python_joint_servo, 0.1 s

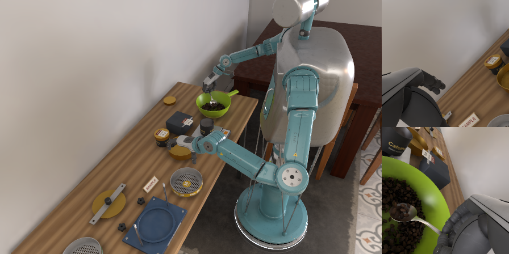R joints 21 55 -36 86 74 -38 -35, 471 -352 99, 11 -4 -99, 76 64 6, 0, tips 18 36 106, 19 54 108, 6 34 96. L joints -3 60 -4 119 50 -43 11, 452 329 248, 28 -10 -95, -90 32 -30, 96, tips 15 12 123, 21 -106 124, 4 -106 125. Torso joints 441. Base. Camera 189 1081 1076, 21 -73 -65, -97 -23 -6
right.servo_j([0.363, 0.953, -0.627, 1.499, 1.288, -0.656, -0.616])
right.gripper.move(0.000)
right.move_thumb(0.018, 0.036, 0.106)
right.move_index(0.019, 0.054, 0.108)
right.move_middle(0.006, 0.034, 0.096)
left.servo_j([-0.053, 1.041, -0.062, 2.081, 0.879, -0.746, 0.184])
left.gripper.move(0.096)
left.move_thumb(0.015, 0.012, 0.123)
left.move_index(0.021, -0.106, 0.124)
left.move_middle(0.004, -0.106, 0.125)
torso.move(0.441)
base.move(0.000, 0.000, 0.000)

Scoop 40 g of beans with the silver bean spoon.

right.servo_j([0.318, 0.961, -0.627, 1.561, 1.083, -0.604, -0.444])
right.move_thumb(0.018, 0.038, 0.105)
right.move_index(0.019, 0.053, 0.107)
right.move_middle(0.006, 0.035, 0.096)
left.servo_j([-0.052, 1.040, -0.063, 2.081, 0.878, -0.747, 0.185])
